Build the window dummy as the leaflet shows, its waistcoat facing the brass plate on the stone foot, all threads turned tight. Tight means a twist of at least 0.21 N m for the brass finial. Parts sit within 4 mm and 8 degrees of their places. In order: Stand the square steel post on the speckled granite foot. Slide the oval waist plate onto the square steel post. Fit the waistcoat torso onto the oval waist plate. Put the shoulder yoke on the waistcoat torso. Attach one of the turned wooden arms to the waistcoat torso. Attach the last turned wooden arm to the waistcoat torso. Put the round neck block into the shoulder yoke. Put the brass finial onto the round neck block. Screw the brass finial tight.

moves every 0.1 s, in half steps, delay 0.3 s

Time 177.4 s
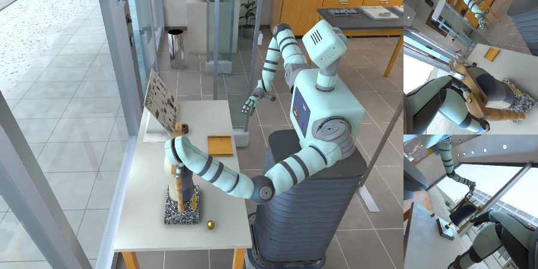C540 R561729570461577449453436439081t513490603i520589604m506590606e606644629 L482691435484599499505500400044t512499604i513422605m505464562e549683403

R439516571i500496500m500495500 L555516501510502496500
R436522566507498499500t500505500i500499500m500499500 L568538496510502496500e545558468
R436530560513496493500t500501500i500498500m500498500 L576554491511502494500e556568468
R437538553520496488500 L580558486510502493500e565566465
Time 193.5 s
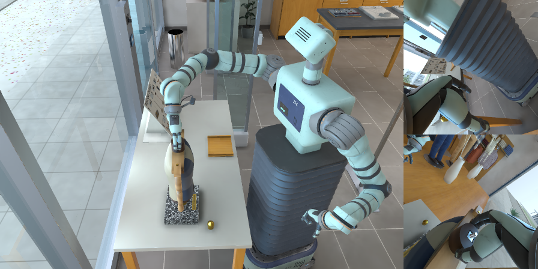C540 R479688465498600501507502400046t513510605i520569605m505569605e510643552 L606754415484599495532500405043t512499604i513422605m505464562e672724440

Rt500498500i500502500m500502500
Rt500498500i500503500m500503500
Rt500494500i500505500m500506500
Rt500493500i500506500m500507500
Rm500505500
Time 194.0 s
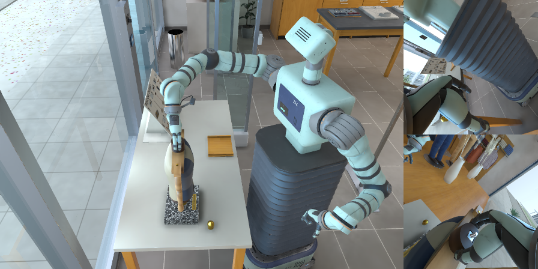C540 R479688465498600502507502400051t513508605i520571605m505571605e510643552 L606754415484599495532500405043t512499604i513422605m505464562e672724440

hold
hold
hold
hold
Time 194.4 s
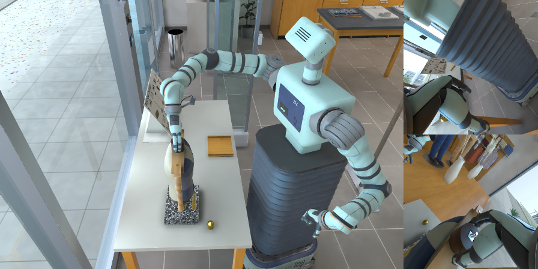C540 R479688465498600502507502400064t513501605i520578605m505578605e510643552 L606754415484599495532500405043t512499604i513422605m505464562e672724440

Lt500501500i501498500m500500503
Lt500505500i503494500m499496519
Lt500509499i505491499m499476537
Lt500510499i505493500m500456538
Li502494499m501455525
Li503497499m501466508
Lm501482501
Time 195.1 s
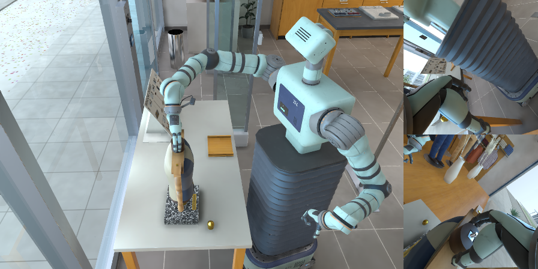C540 R479688465498600502507502400064t513501605i520578605m505578605e510643552 L606754415484599495532500405052t512503604i515417605m504461581e672724440

Li502499500
hold
hold
hold
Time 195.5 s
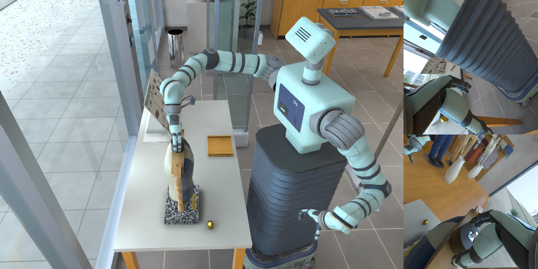C540 R479688465498600502507502400064t513501605i520578605m505578605e510643552 L606754415484599495532500405080t512510603i519412604m505414606e672724440

R500490503
R500480503
R504466504499498499500
R507456510497496497500
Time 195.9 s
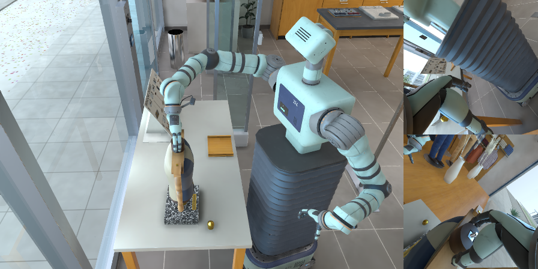C540 R479688465498600502507502400064t513501605i520578605m505578605e510643552 L606754415484599495532500405080t512510603i520411604m506411606e672724440

R513454521493494493500
R519458532489492489500
R522470546484488482500
R526480556479486479500
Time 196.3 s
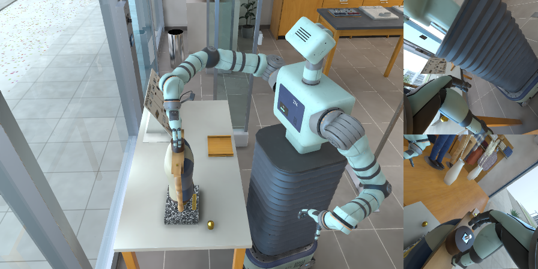C540 R480681466500600500509500400064t513501605i520578605m505578605e511640554 L606754415484599495532500405080t512510603i520411604m506411606e672724440

R529492562476488479500
R532500565473490479500
R535508565472494481500
R536516566470498482500
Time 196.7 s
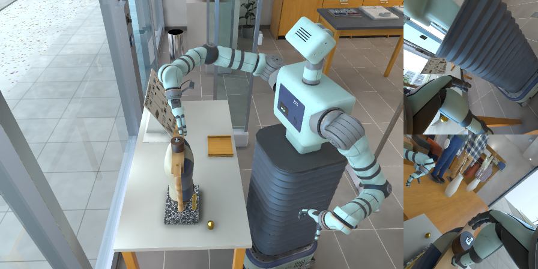C540 R485676474511599489515487402064t513501605i520578605m505578605e510642564 L606754415484599495532500405080t512510603i520411604m506411606e672724440

R538528570470504485500
R538540570469508486500
R539550569470512490500
R539560569473516493500
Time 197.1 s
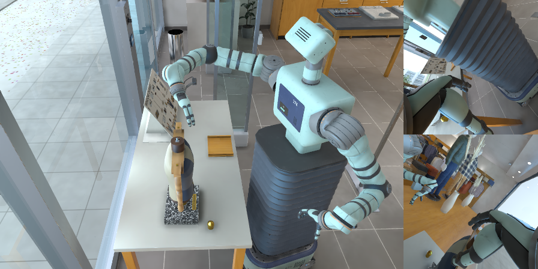C540 R492677487524592469516465408064t513501605i520578605m505578605e511653584 L606754415484599495532500405080t512510603i520411604m506411606e672724440

R539566566476520496500
R539572563479522499500
R537576559483522500500
R536578555487522502500
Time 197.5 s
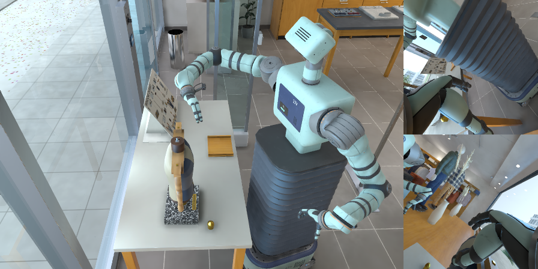C540 R500688501526581447505444417064t513501605i520578605m505578605e521666606 L606754416484599495532500405080t512510603i520411604m506411606e672724440

R536582552493524504500
R533584549496524504500
R532586548497522506500
R532588545501522507500
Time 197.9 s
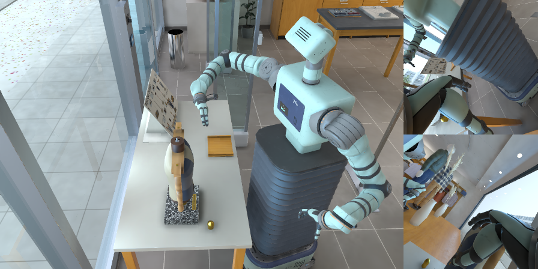C540 R508704514515573433492434426064t513501605i520578605m505578605e537677621 L606754416484599495532500405080t512510603i520411604m506411606e672724439

R529588542504522507500
R529590539504522507500
R527592538507520507500
R527590538509518508500
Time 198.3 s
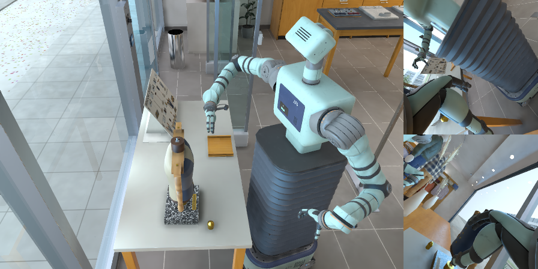C540 R514723524499572430482431429064t513501605i520578605m505578605e554688629 L606754416484599495532500405080t512510603i520411604m506411606e672724440

R523582534509516508500
R520570528509514506500
R513550518507510504500
R509530511506508503500
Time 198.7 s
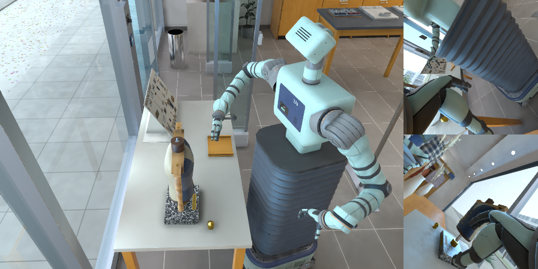C540 R519744533484574435475433430064t513501605i520578605m505578605e571700631 L606754416484599495532500405080t512510603i520411604m506411606e672724440

R503514506
hold
hold
hold
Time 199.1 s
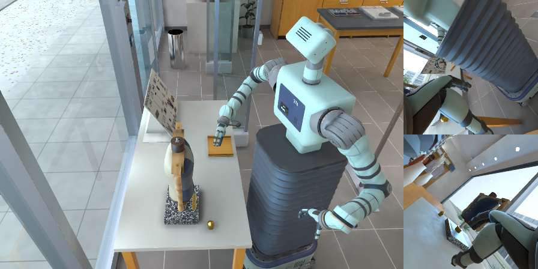C540 R522756538476576440472435429064t513501605i520578605m505578605e581706629 L606754416484599495532500405080t512510603i520411604m506411606e672724440

hold
hold
R499496496
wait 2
R499498499
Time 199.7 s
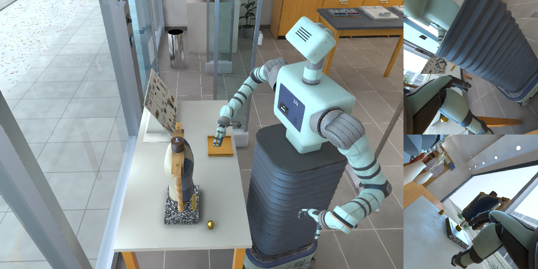C540 R522757538476577441471436429064t513501605i520578605m505578605e582706629 L606754416484599495532500405080t512510603i520411604m506411606e672724440

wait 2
L493498501
L472496506503500500500
L442492513506498503500e474512469
L411488525509496503500e458516454
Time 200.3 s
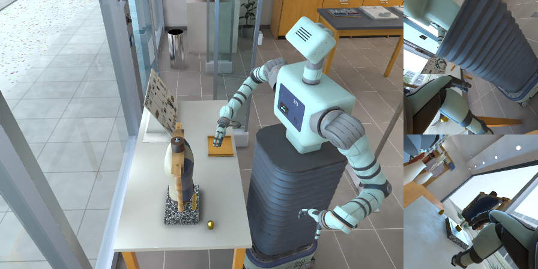C540 R522757538476577441471436429064t513501605i520578605m505578605e581706629 L606754416484599495532500405080t512510603i520411604m506411606e672724440

L386482539511496503500e439520440
L368474552511496503500e421518429
L358464568511494503500e407510418
L357456584510494501500e394500411
